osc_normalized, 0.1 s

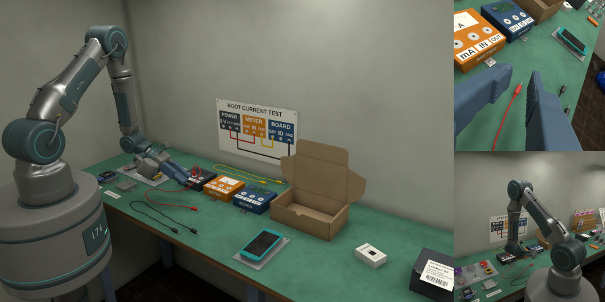R 373 297 979, 80 -22 -56, -15 -97 17, 25. Base. Camera 710 -890 1606, -13 91 -39, 99 11 -6

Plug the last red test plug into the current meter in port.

[0.007, -0.007, -0.001, 0.000, 0.000, 0.000, 0.44, 0.000, 0.000, 0.000]
